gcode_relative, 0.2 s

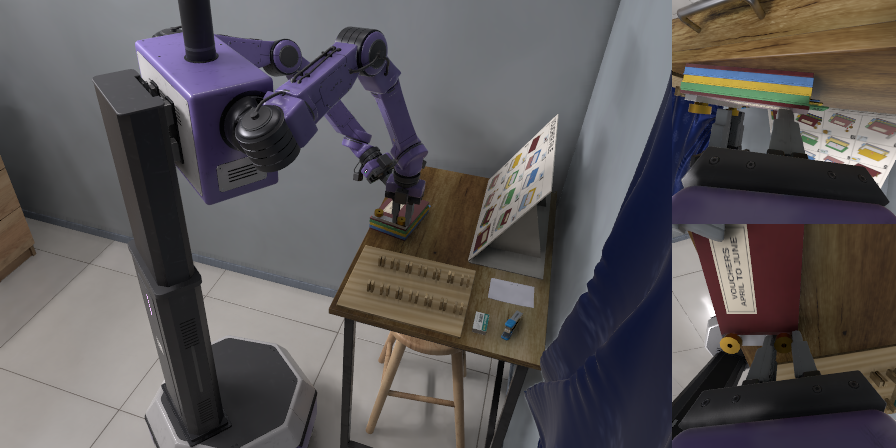R 499 -151 64, 0 0 -100, 60 -80 0, 25. L 578 -41 56, 17 -86 -49, 98 18 1, 0. Base. Camera -338 -1093 992, 44 66 -61, 84 -54 1

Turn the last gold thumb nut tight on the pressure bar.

T1 G91 G1 X0.0 Y0.0 Z0.0 A0.0 B0.0 C6.2 S35.7
T2 G91 G1 X0.1 Y-0.2 Z1.0
